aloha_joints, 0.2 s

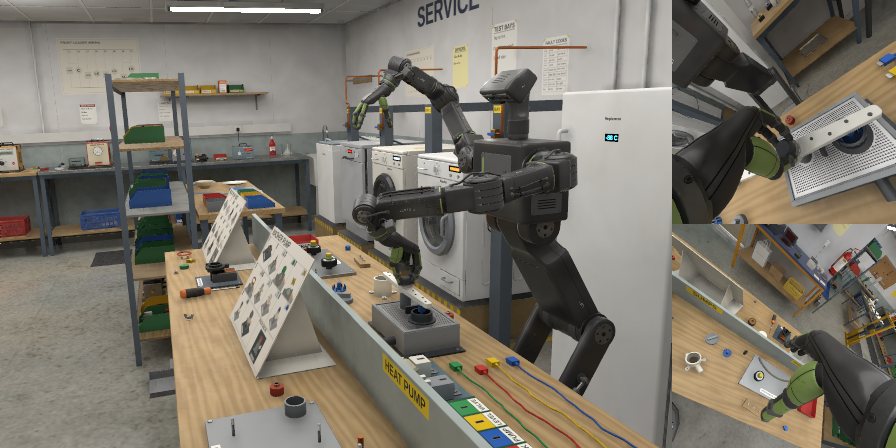R joints 6 130 31 102 -58 78 -150, 382 -311 535, 0 0 -100, 100 0 0, 96, tips 15 -12 123, 21 106 124, 4 106 125, -13 107 122, -28 104 102. L joints 85 23 -94 52 111 -113 -144, 501 203 146, 0 -1 -100, 100 7 0, 18, tips 18 -30 124, 25 -62 125, -1 -63 125, -10 -43 56, -22 -42 51. Torso joints 466. Base. Camera 1106 1556 600, -29 -94 -20, -95 30 -3
[1.490, 0.394, -1.635, 0.908, 1.942, -1.979, -2.507, 0.18, 0.018, -0.030, 0.124, 0.025, -0.062, 0.125, -0.001, -0.063, 0.125, -0.010, -0.043, 0.056, -0.022, -0.042, 0.051, 0.106, 2.272, 0.543, 1.780, -1.008, 1.353, -2.622, 1.00, 0.015, -0.012, 0.123, 0.021, 0.106, 0.124, 0.004, 0.106, 0.125, -0.013, 0.107, 0.122, -0.028, 0.104, 0.102, 0.466, 0.000, 0.000, 0.000]

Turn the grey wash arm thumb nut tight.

[1.501, 0.389, -1.650, 0.914, 1.956, -1.975, -2.511, 0.04, 0.012, -0.070, 0.104, 0.021, -0.046, 0.118, 0.005, -0.040, 0.111, -0.010, -0.043, 0.056, -0.021, -0.041, 0.052, 0.108, 2.272, 0.544, 1.777, -1.007, 1.356, -2.624, 1.00, 0.015, -0.012, 0.123, 0.021, 0.106, 0.124, 0.004, 0.106, 0.125, -0.013, 0.107, 0.122, -0.028, 0.104, 0.102, 0.465, 0.000, 0.000, -0.001]
